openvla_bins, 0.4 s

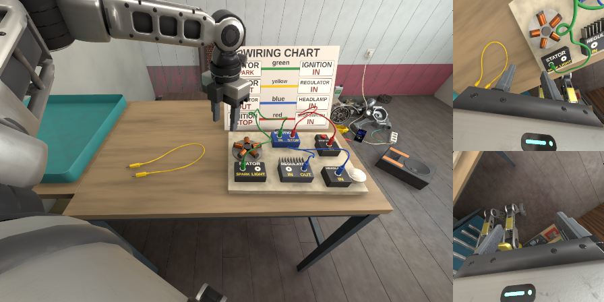R 422 131 80, 0 70 72, 88 35 -33, 110. L -4 -81 497, -1 70 71, 75 48 -46, 52. Base. Head 29 46. Camera 473, 0 -70 -72

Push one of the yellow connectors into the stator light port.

128 128 128 128 128 128 255 48 145 120 89 128 191 121 128 128 128 128 128
